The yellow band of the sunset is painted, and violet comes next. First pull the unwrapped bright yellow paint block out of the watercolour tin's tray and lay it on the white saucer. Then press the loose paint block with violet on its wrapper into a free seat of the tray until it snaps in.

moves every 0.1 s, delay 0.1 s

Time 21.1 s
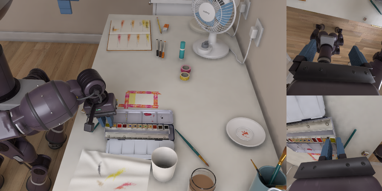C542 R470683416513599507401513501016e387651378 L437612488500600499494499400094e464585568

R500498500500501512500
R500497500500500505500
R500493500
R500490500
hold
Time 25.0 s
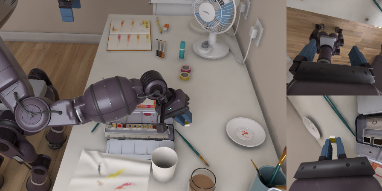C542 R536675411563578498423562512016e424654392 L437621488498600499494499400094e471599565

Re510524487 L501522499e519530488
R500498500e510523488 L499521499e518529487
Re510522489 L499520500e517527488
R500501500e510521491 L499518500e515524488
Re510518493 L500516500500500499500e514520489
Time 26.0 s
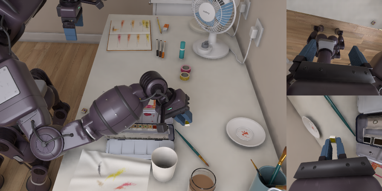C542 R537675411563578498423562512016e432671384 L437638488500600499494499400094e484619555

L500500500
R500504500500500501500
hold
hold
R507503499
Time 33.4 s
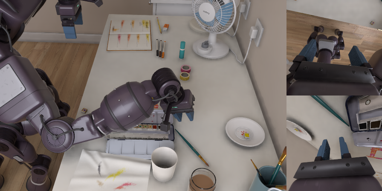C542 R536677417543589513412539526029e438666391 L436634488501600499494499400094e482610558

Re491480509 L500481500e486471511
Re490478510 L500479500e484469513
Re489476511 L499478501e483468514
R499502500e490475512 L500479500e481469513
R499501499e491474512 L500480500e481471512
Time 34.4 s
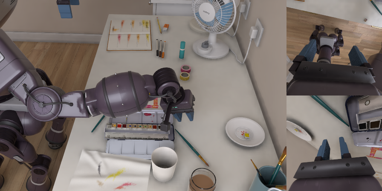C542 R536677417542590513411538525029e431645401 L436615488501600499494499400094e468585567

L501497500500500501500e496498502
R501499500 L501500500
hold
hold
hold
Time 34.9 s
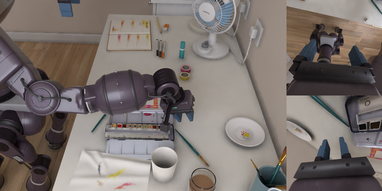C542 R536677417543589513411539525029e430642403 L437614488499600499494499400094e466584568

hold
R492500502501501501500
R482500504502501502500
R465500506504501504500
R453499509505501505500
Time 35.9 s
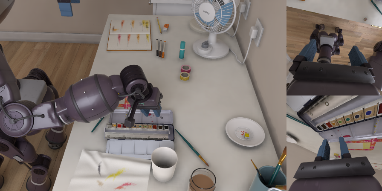C542 R503676423532592523408524532029e405657391 L437614488500600499494499400094e466584568

R438501512507501507500
R439500512507501507500
R439501513507501508500
R440501513506501508500
R441502512506501507500
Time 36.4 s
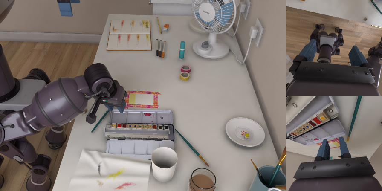C542 R472676429522592532407509536029e383664388 L437614488500600499494499400094e466584568

R446503510505500506500
R454505508504500505500
R464506506
R473507504
R483505502
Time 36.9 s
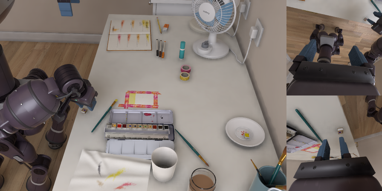C542 R449678433515591538407500537029e366668387 L437614488500600499494499400094e466584568

R490504501
R496502500
hold
hold
R501503502
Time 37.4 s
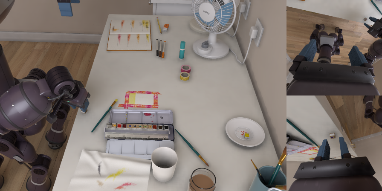C542 R445680433515591538407500537029e363668387 L437614488500600499494499400094e466584568

R502506504
R503511507
R504513508500499500500
R503513508
R503510505
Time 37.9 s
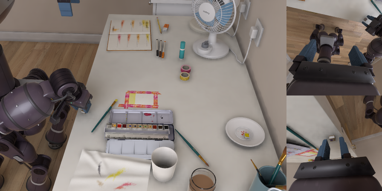C542 R447684436515591538407500536029e363669390 L437614488500600499494499400094e466584568

R501508504
R501505502
R500503501
hold
hold
R500502501500500500470
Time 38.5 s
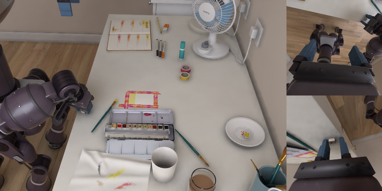C542 R447686437515591538407500536029e363670390 L437614488500600499494499400094e466584568

hold
hold
hold
hold
R500502500
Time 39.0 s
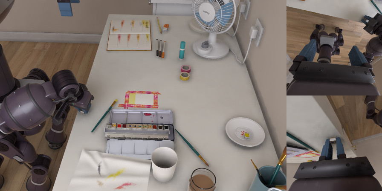C542 R447686437515591538407501536014e363670391 L437614488500600499494499400094e466584568

hold
hold
R500502500501500500510
R500502500501500500505 L500500500
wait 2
R501501500
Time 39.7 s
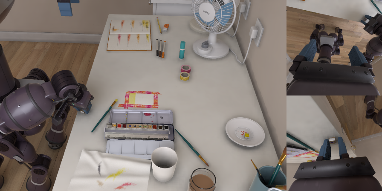C542 R447686438515591538407500536023e363670391 L437614488500600499494499400094e466584568

R502500501
R501499502
hold
R500499500
R500499500500500500480
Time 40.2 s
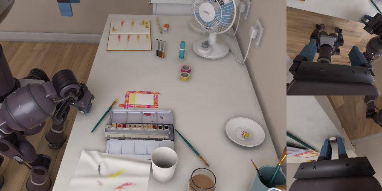C542 R447686438515591538407500536019e363670391 L437614488500600499494499400094e466584568

hold
R500500500
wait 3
R500500500500500501510
R500500500500500501505
R500500500500500500500
hold
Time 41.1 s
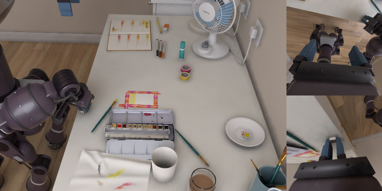C542 R447686438515591538407500536014e364670391 L437614488500600499494499400094e466584568

hold
hold
hold
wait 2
R500498500e501497496
hold
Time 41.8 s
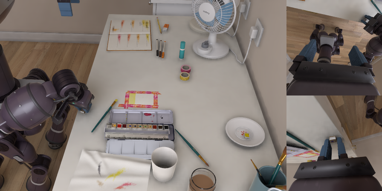C542 R447686438515591538407500536019e364670390 L437614488500600499494499400094e466584568

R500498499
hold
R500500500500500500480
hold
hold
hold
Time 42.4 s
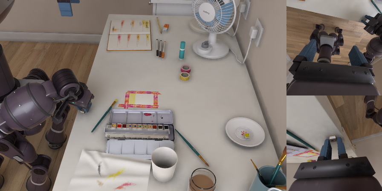C542 R447685438515591538407500536016e364669390 L437614488500600499494499400094e466584568

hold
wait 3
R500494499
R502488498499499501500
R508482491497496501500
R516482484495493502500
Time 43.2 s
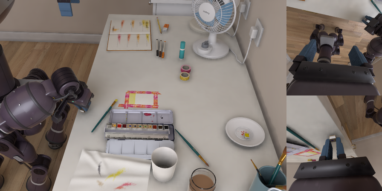C542 R448682437514592538407500536014e367668388 L437614488500600499494499400094e466584568

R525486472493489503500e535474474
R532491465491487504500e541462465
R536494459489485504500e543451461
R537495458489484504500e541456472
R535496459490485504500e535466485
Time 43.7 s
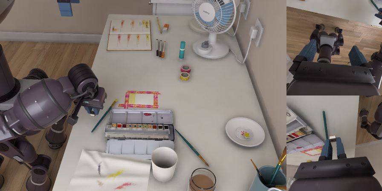C542 R462677422502597525401498515015e387650373 L437614488500600499494499400094e466584568

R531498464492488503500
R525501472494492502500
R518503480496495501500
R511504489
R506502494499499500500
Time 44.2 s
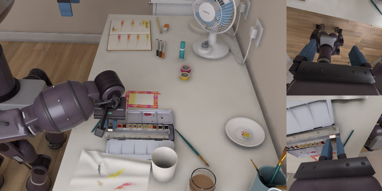C542 R475678407494599514400494499014e397643372 L437614488500600499494499400094e466584568

R502501498
hold
hold
hold
hold
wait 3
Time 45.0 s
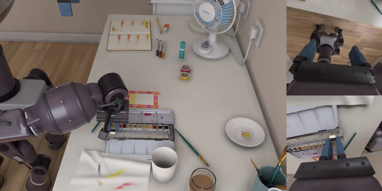C542 R476678406494599514400494498014e397643372 L437614488500600499494499400094e466584568

hold
R499503499
R499505499
R499507499
R500507500
R500506501
R500504501
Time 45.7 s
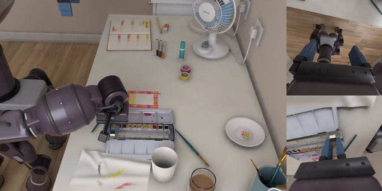C542 R476681406494599514400494498014e396644373 L437614488500600499494499400094e466584568

R500502502
R499501503
R500500503503500499500
R500500502507500499500
R500499501512500500500
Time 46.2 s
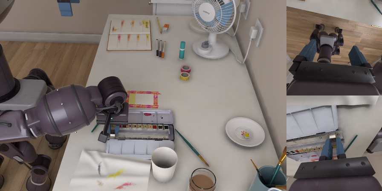C542 R476681407495599516400495498014e396645373 L437614488500600499494499400094e466584568

R500499500514501501500
R500499499513501501500
R500500499511501500500
R500500499509500500500
R500502500507500500500
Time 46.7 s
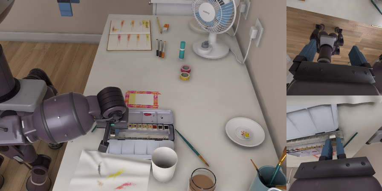C542 R475681407494593536400495498014e393647374 L437614488500600499494499400094e466584568

R500503500
R500505500
R500504500
R500505500
hold
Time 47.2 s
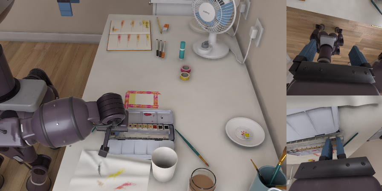C542 R475682407494591541400495498014e393648375 L437614488500600499494499400094e465584568

hold
hold
R500506500
hold
R500503500
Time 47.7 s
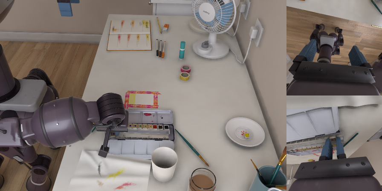C542 R476682407494591540400495498014e393648375 L437614488500600499494499400094e465584568

R500500500
R501500500
R503500501500501500500
R505500501500501499500
R506500500
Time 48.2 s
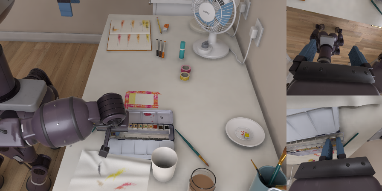C542 R476682407495591540400495499014e394648375 L437614488500600499494499400094e466584568

R506501500
R505501500500501499500
R504503500500501498500
R502505500500500497500
R501507500500500497500
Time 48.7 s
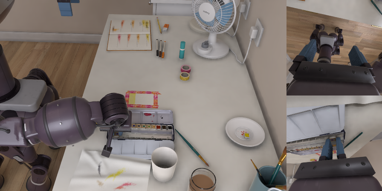C542 R479683407497591540400497499014e395648376 L437614488500600499494499400094e466584568

R499506501500500497500
R499506500
R499505500500500499500
hold
hold
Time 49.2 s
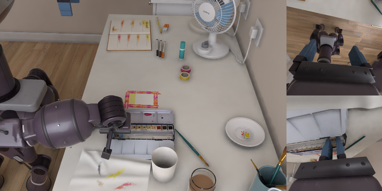C542 R479685407501592540400501500014e393649376 L437614488500600499494499400094e465584568

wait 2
R500502500
R500500500
R500498500500500501500
R500496500500500502500
R500495500
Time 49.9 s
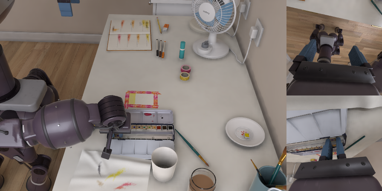C542 R479684407499592540400500500014e394649376 L437614488500600499494499400094e466584568

hold
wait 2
R500502500
R500503500500500499500
R500504500500500498500
R500504500500500498510
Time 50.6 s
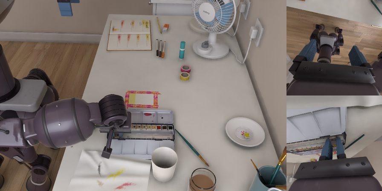C542 R479684407499592540400500500014e393649376 L437614488500600499494499400094e466584568

hold
hold
hold
hold
hold
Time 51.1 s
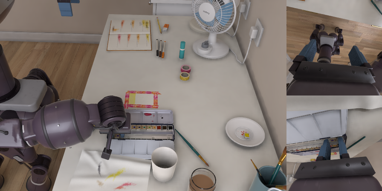C542 R479685407501592540400501500024e393649376 L437614488500600499494499400094e466584568

R499495500
R499490500500500500535
R498481499498500500500
R495475499496500500500
R489470499491499500500
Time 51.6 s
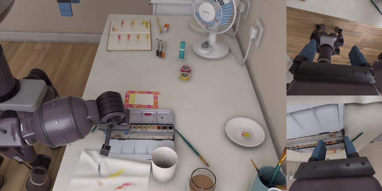C542 R478678407501593538400501500059e393647374 L437614488500600499494499400094e466584568

R482468498487499501500
R478466497483500500500e494473478
R477465496481500500500e495460472
R478468496482499500500e497451471
R481472496485499501500e499456478
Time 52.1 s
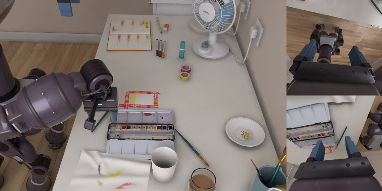C542 R469663405501599514400501499059e391636365 L437614488500600499494499400094e466584568

R486481497490500501500e500469486
R491488498493500501500e500480492
Re500489496
R499498500499500500500
hold
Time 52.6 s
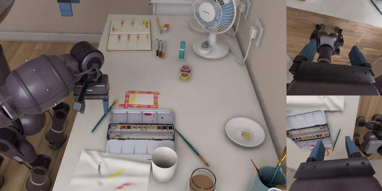C542 R463656404500600500400500498059e391621358 L437614488500600499494499400094e465583568

hold
R500500500
hold
hold
R500500500
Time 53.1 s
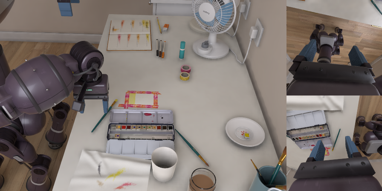C542 R463656404500600500400500498059e390621358 L437614488500600499494499400094e465584568

hold
R500499500
hold
hold
hold
hold
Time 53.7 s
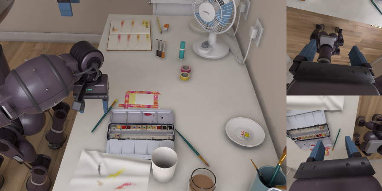C542 R463656404500600500400500498059e391621358 L437614488500600499494499400094e465584568

hold
hold
hold
hold
hold
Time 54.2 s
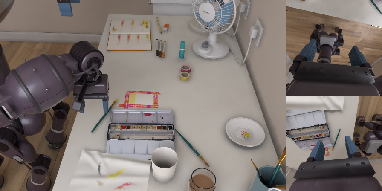C542 R463656404500600500400500498059e391621358 L437614488500600499494499400094e465584568

done
